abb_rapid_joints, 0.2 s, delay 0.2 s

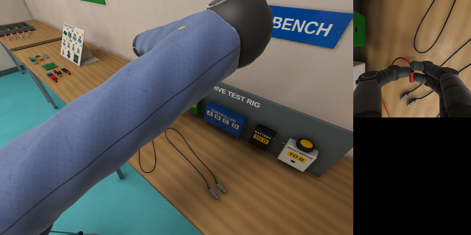R joints 117 37 -124 104 -73 13 -11, 772 -278 74, 1 -9 -100, -96 28 -4, 1, tips 0 -14 157, 15 5 160, -15 13 161. Torso joints 554. Base. Camera 178 -563 648, 70 25 -67, 33 -95 -1
MoveAbsJ [116.6,37.3,-123.7,103.9,-73.4,12.9,-11.4], vmax, fine, tool0;
g_MoveTo 0.9;
Set_thumb [0.0,-14.5,157.5];
Set_index [15.2,4.5,159.9];
Set_middle [-15.2,13.3,161.1];
Set_torso [553.5];
Set_base [0.0,0.0,0.0];

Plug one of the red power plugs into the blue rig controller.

MoveAbsJ [118.1,45.3,-123.6,108.8,-76.0,10.9,8.6], vmax, fine, tool0;
g_MoveTo 0.0;
Set_thumb [0.0,4.1,145.5];
Set_index [15.2,-11.3,149.0];
Set_middle [-15.2,-5.8,150.1];
